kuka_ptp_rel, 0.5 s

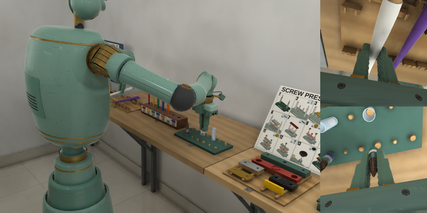R joints 55 63 -56 102 106 -108 -113, 456 -375 84, 0 0 -100, 1 -100 0, 12. L joints 99 48 -119 77 132 -93 -127, 486 365 69, -27 1 -96, 1 -100 -1, 14. Torso joints 324. Base. Camera -523 -1304 647, 58 74 -33, 79 -62 1

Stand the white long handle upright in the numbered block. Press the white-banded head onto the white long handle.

R: PTP_REL {A1 16.28, A2 -9.69, A3 -5.45, A4 -1.98, A5 13.37, A6 -15.63, A7 16.89}
R: GRIP(0.0)
L: PTP_REL {A1 6.49, A2 13.83, A3 0.73, A4 39.42, A5 -47.26, A6 18.65, A7 31.49}
L: GRIP(0.0)
